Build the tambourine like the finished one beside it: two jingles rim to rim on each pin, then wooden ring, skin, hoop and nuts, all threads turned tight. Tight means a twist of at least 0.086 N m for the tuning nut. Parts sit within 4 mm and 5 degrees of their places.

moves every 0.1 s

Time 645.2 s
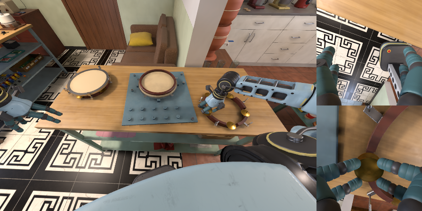C554 R574628334500600499596501527022t518481609i519519609m481519609r481481609e621548278 L379597303500600500596500529112t519566631i519434631m481434631r481566631e375541227 E482554

R500515499
R500511499
hold
hold
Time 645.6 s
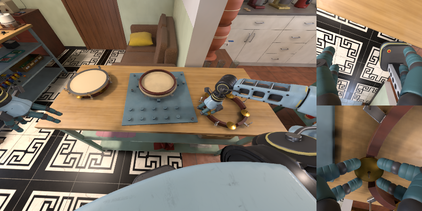C554 R574632333500600499596501527022t518481609i519519609m481519609r481481609e620549279 L379597303500600500596500529112t519566631i519434631m481434631r481566631e375541227 E482554

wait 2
Rt500503499i500496498m500496498r500504498
Rt500498501i500501501m500501501r500499501
Rt500493503i500507503m500506503r500494503
Rt500492503i500509503m500508503r500492503
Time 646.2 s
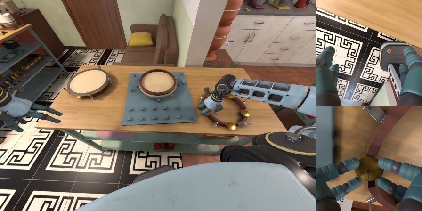C554 R574632333500600500596500527029t518477611i519522610m481522610r481478611e620549279 L379597303500600500596500529112t519566631i519434631m481434631r481566631e375541227 E482554

Rt500493502i500508503m500508503r500492502
Rt500497501r500495501
R500495500m500502500r500498500
R500488500
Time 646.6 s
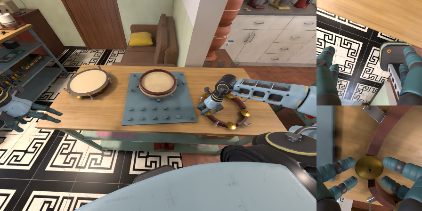C554 R574631334500600500596500527039t518472612i519528612m481528612r481472612e620549279 L379597303500600500596500529112t519566631i519434631m481434631r481566631e375541227 E482554

R500477499
R500466499
R500461499
R500465499
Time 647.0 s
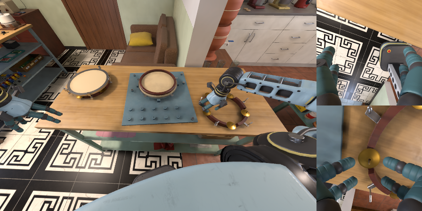C554 R574621334500600500596500527039t518472612i519528612m481527612r481472612e621546277 L379597303500600500596500529112t519566631i519434631m481434631r481566631e375541227 E482554

R500474499
hold
R501493499
hold
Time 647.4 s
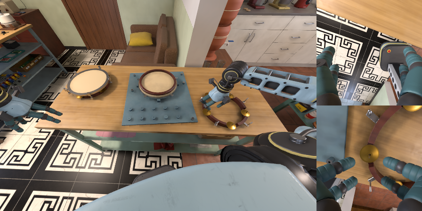C554 R574616333500600500596500527039t518472612i519528612m481527612r481472612e621545275 L379597303500600500596500529112t519566631i519434631m481434631r481566631e375541227 E482554

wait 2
R500500499m500501501r500500501
Rt500495505i500505505m500505506r500495506
Rt500483515i500517515m500517516r500483516
Rt500471518i500530518m500530518r500470518
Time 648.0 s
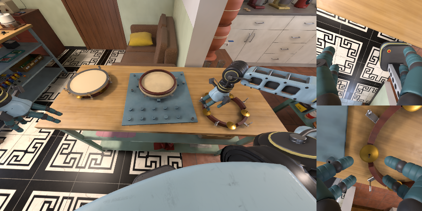C554 R574616334500600500596500527051t519466619i519533618m481533618r481467618e621545275 L379597303500600500596500529112t519566631i519434631m481434631r481566631e375541227 E482554

Rt500469513i500529514m500529514r500471514
Ri500519506m500519506r500481506
Rt500490500i500512501m500513501r500487501
hold
